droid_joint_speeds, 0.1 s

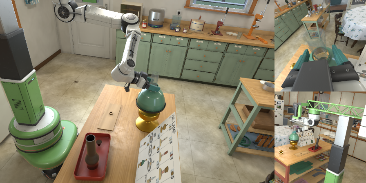R joints -3 87 112 94 -28 -101 -120, 879 -228 307, 84 33 -42, 36 -93 0, 80. Torso joints 608. Base. Camera 782 -1097 840, 0 83 -56, 99 6 9

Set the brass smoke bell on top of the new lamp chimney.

[0.01, 0.02, -0.03, 0.11, -0.02, -0.11, -0.03, 0.15, 0.000, 0.000, 0.000, 0.00]
